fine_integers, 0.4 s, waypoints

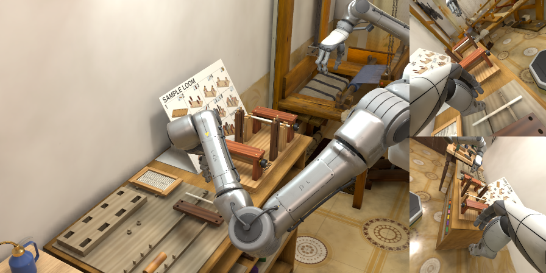R 648 -268 1003, 0 0 -100, 12 99 0, 43, tips 14 21 134, 25 80 136, 7 80 135, -11 43 71. L 509 406 868, 0 -1 -100, -39 92 -1, 16, tips 16 -34 135, 26 -67 136, 7 -66 135, -11 -43 71. Base. Camera -424 1069 1678, 71 -49 -51, -58 -82 -2
64848,-26845,100290,1866,31340,-48,4301,1371,2090,13400,2546,8014,13554,730,8009,13470,-1089,4347,7122,50926,40565,86814,-6218,30785,-142,1609,1582,-3426,13472,2554,-6671,13572,686,-6639,13508,-1111,-4300,7087,0,0,0

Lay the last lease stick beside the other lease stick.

64824,-26851,100310,1799,31410,-39,4358,1353,2084,13399,2544,8019,13552,728,8013,13466,-1087,4347,7132,50362,41900,82137,-6220,30753,-46,1660,1554,-3370,13469,2553,-6677,13571,684,-6643,13600,-1112,-4336,7003,-1,-36,-1
